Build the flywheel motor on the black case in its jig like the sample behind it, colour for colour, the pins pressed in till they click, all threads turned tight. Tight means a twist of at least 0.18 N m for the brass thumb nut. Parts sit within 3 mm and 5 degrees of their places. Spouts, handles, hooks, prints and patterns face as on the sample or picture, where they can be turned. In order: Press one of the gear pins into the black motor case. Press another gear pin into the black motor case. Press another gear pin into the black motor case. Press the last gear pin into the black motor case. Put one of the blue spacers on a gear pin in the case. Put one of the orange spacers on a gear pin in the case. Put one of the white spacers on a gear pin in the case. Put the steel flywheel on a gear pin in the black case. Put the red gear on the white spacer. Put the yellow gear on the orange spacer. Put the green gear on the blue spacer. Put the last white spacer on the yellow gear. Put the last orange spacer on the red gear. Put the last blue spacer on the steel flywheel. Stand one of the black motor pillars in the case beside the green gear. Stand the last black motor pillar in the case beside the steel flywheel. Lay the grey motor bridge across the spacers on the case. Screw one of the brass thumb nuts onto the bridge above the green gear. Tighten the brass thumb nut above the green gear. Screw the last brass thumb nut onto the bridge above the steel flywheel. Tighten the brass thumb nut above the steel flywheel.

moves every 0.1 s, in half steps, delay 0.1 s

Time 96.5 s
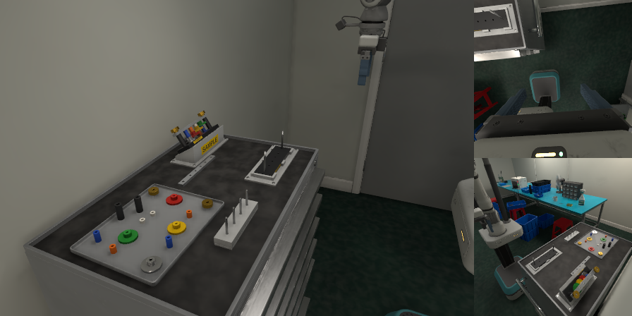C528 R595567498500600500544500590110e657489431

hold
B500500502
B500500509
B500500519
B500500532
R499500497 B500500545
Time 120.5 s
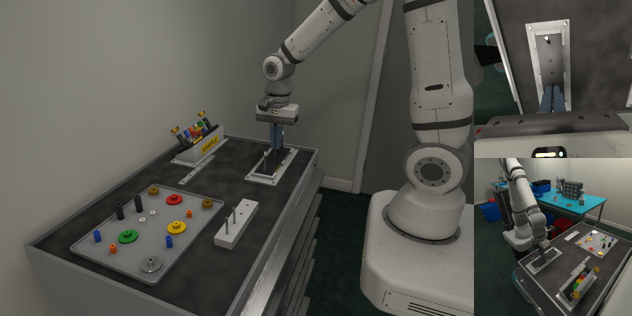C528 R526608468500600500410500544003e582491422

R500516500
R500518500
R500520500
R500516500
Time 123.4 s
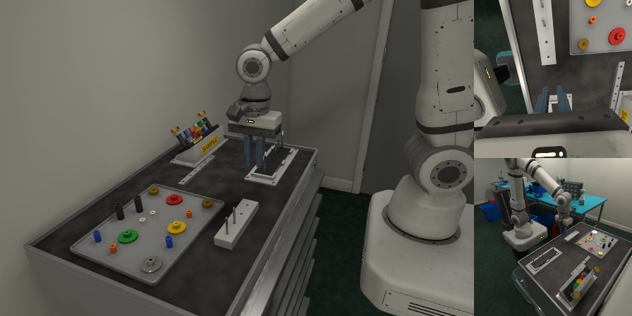C528 R506597420500600501410500544015e584489408

R461514402
R463516409
R468518421
R477518445
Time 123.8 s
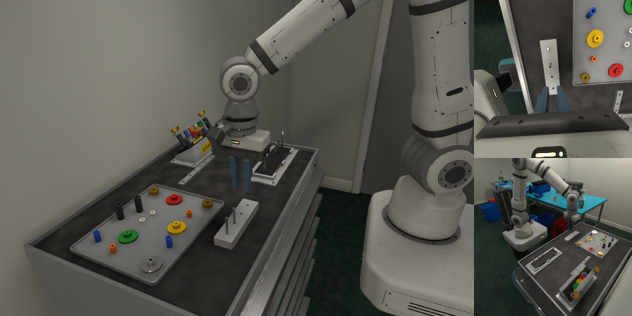C528 R498599400500600501410500544015e576491403

R487516469
R496510486
hold
R500500500
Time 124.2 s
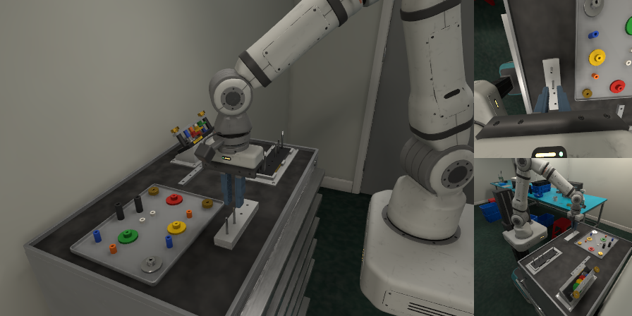C528 R495602392500600500410500544015e572493401

hold
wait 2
R499510502
R499520502
R499528502
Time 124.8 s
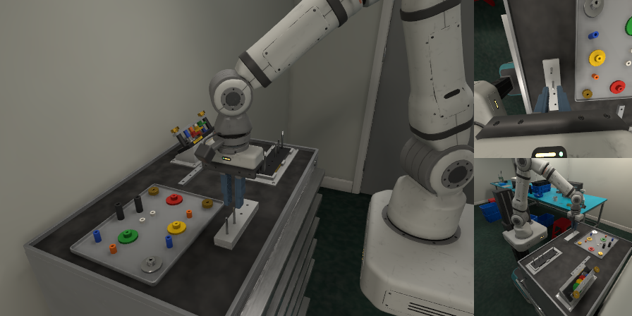C528 R495603392499600500410500544015e571493401

R500530500
R500526500
R500518500
R500510500
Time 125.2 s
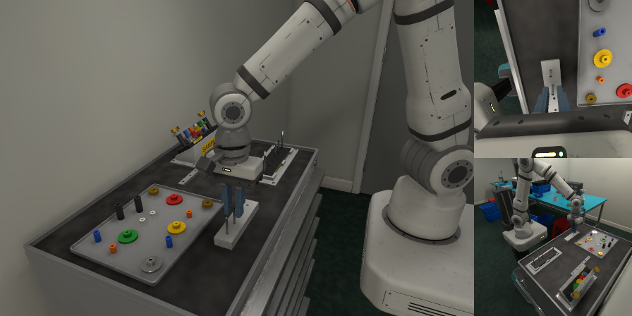C528 R495609392500600500410500544015e568494400

hold
hold
R500500500500500500485
hold
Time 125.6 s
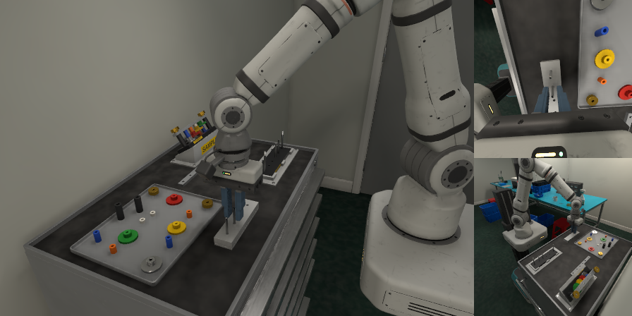C528 R495610392500600500410500544015e567494400

hold
hold
hold
hold
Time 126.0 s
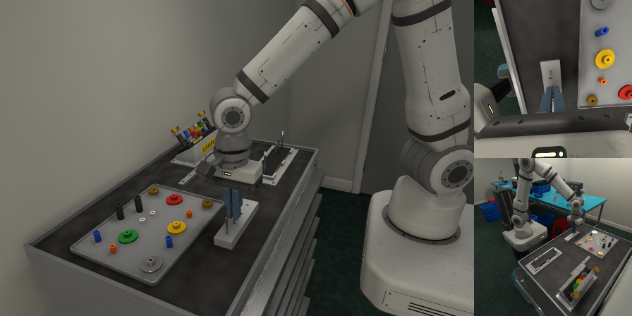C528 R495610392500600500410500544003e567494400

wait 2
R500488500
R500476500
R502462501
R504452508
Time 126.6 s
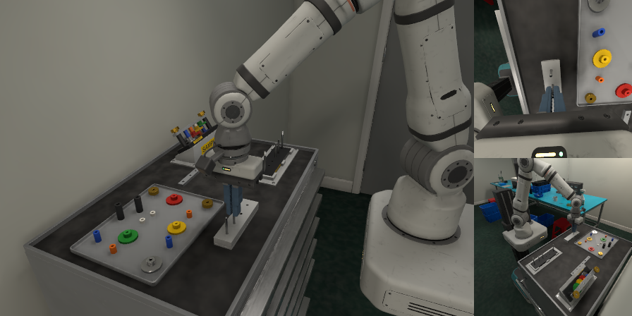C528 R495607392500600500410500544003e568494401

R511452531
R522458557
R532466579
R536472593
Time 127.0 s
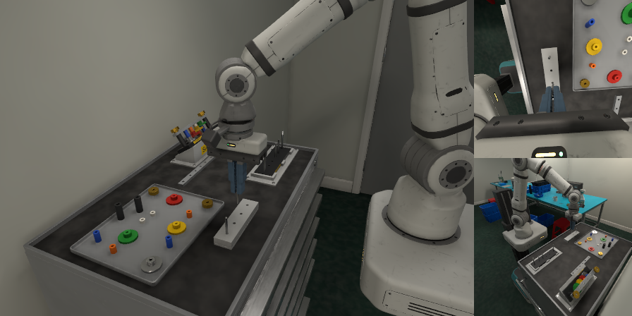C528 R498598400500600500410500544003e576491403

R541474598
R540474600
R540472600
R538472600
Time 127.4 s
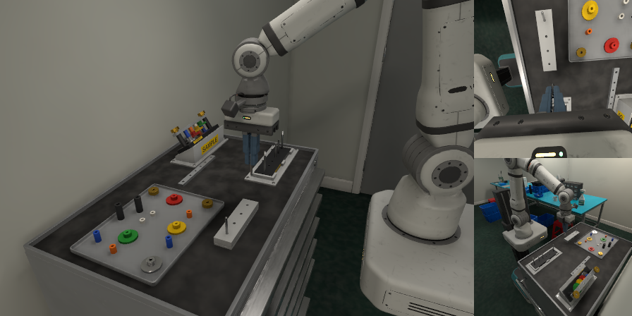C528 R506592421499600499410500544003e586489407

R539474598
R540476600
R540484602
R538496600
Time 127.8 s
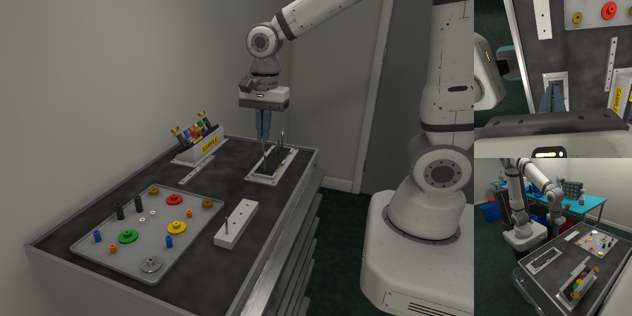C528 R515587442499600499410500544003e592488410

R535524590503498499500
R530552578
R520574556
R511582533
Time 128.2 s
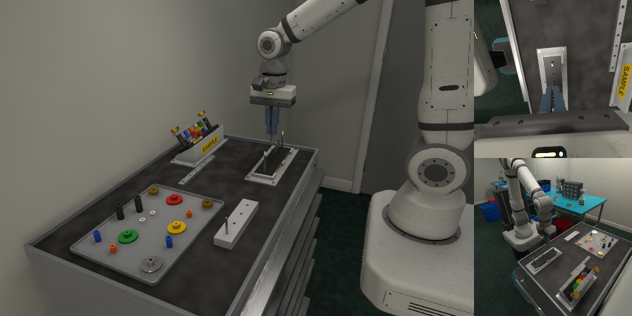C528 R522593459500600500410500543003e590489414

R505566512
R501540504
R500518500
R500506500
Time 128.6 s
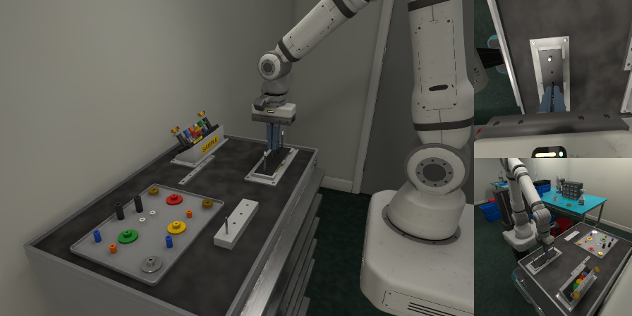C528 R523605462500600500410500543003e584490419

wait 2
R500502500
R501506498
R501508498
R500508500
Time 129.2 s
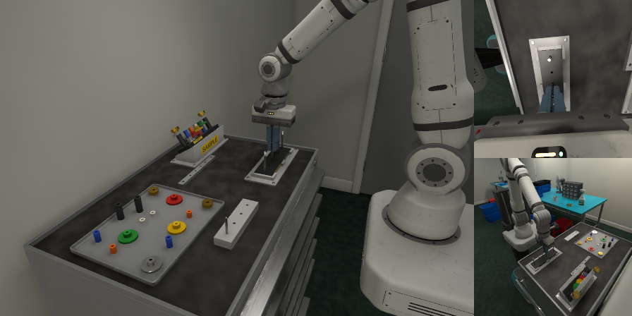C528 R523606462500600500410500543003e583491420

R500510500
R500510500
R500512500
R502516501
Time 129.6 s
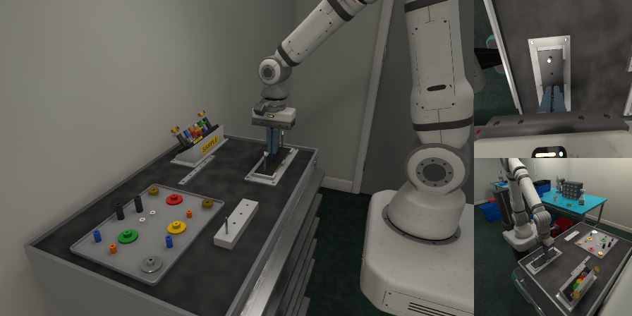C528 R523608462500600500410500543003e582491420

R500518500
R500520500
R500516500
hold
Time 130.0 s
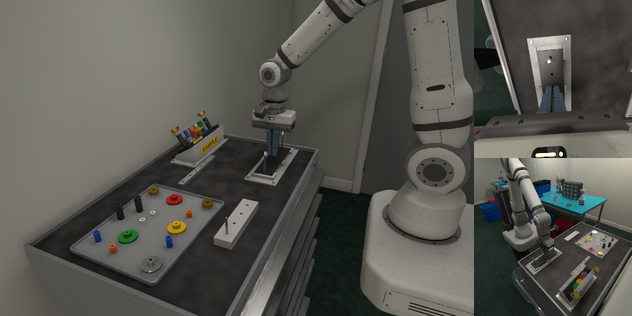C528 R523610462500600500410500543003e581491421

hold
R500508500500500500512
R500502500
R500500500
hold
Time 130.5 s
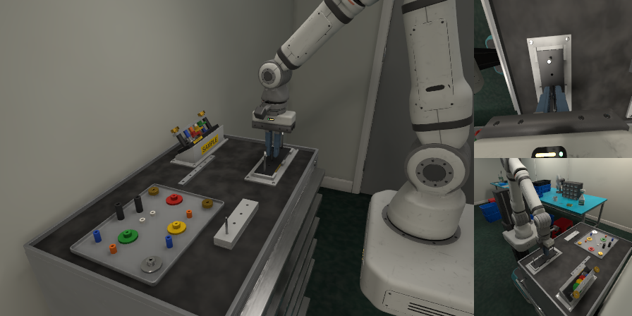C528 R523610462500600500410500543015e581491421

hold
R500498500
hold
hold
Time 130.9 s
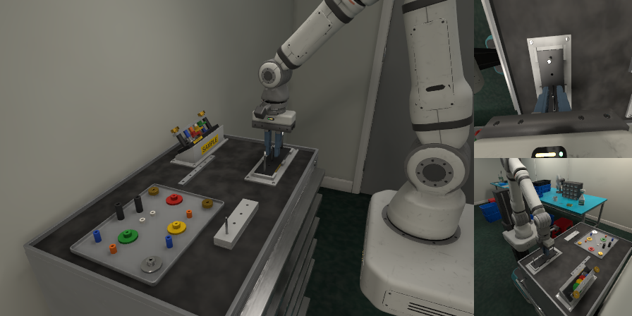C528 R523610462500600501410499543015e581491421

hold
hold
R500484500
R497466495
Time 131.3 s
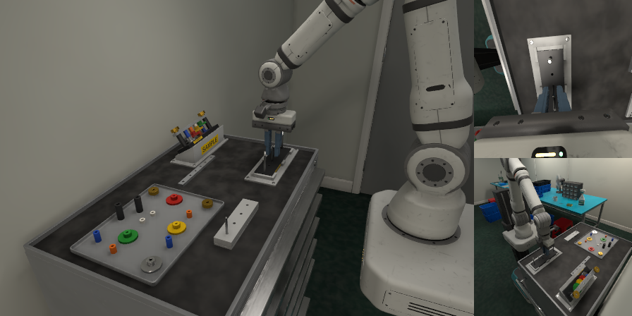C528 R523609462500600500410500543015e581491421

R492444479
R485430460
R474438434
R466460414
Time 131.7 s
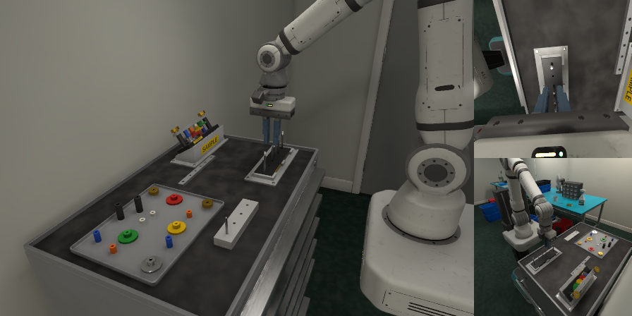C528 R521597456499600501410499543015e587489416

R461484404
R459500402498500499500
R460508400
R460510400
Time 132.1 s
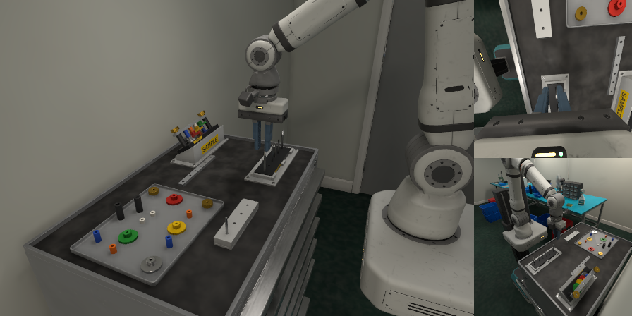C528 R513594436500600501410500543015e589489410

R459512402
R459512402
R460514400
R460514400
